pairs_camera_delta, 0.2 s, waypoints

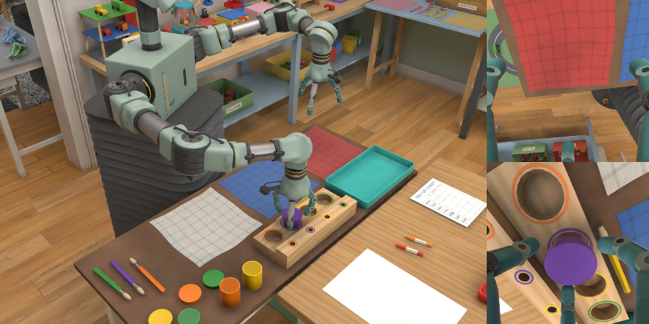R 143 154 1387, 1 81 59, 21 -57 79, 74, tips 0 -45 146, 40 23 147, -39 22 146. L 258 -216 1670, 1 81 59, -39 54 -74, 142, tips 0 82 147, 71 -41 147, -71 -41 147. Base. Camera 1009, -1 -81 -59

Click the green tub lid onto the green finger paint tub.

R: position x=+0 y=-24 z=-18 rotation rx=+0.0 ry=+0.5 rz=+0.0 grip=+1 thumb thumb_x=+0 thumb_y=+0 thumb_z=+0 index index_x=+0 index_y=+0 index_z=+0 middle middle_x=+0 middle_y=+0 middle_z=+0 | L: position x=-1 y=+0 z=+0 rotation rx=+0.0 ry=+0.0 rz=+0.1 | base forward=+0 left=-1 turn_left=+0.0
